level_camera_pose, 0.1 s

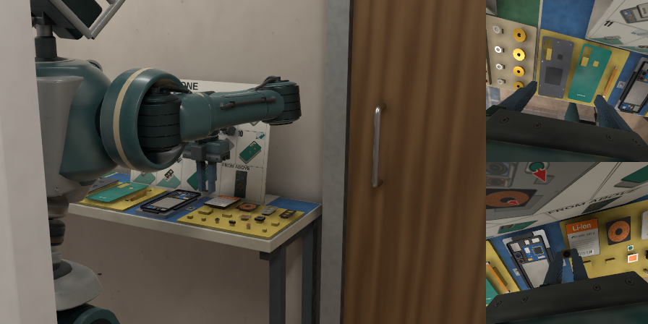R -94 475 1600, 0 100 -1, 87 0 -49, 17. L -393 408 1709, 0 100 1, 87 0 -49, 110. Base. Camera 527, 0 25 97, 100 1 0
R477619650500600499587500451017 L402602677500600501587500451110 B500500500

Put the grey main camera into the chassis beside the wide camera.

R468619658500600500587500451015
